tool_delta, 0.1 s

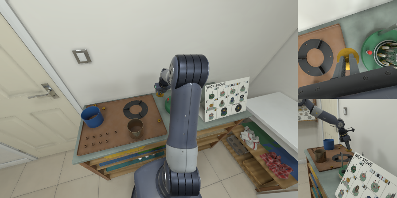R 90 566 628, -9 94 32, 96 0 27, 13. Base. Head -16 45. Camera 747, 0 71 70, 100 0 0

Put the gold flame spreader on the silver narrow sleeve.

R491549486500500500488 B500500500
